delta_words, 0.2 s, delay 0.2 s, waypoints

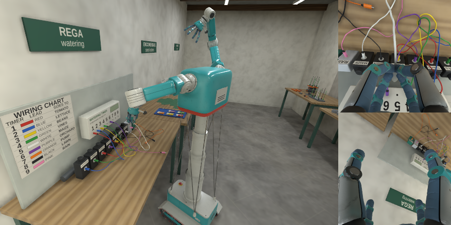R 179 -98 1560, -62 77 14, -40 -15 -90, 126, tips 0 -73 123, 72 0 123, 0 72 123, -72 0 123. L -260 536 1150, -23 97 6, 55 18 -81, 7, tips 0 8 120, 7 0 121, 0 -13 124, -14 0 124. Base. Camera 777, 2 36 93, 100 -5 0

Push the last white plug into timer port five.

R right 1 near 1 tipaway 0 L left 104 down 15 away 18 cw 3 close 7t500487491i478500482m500530479r529500478 B499500501
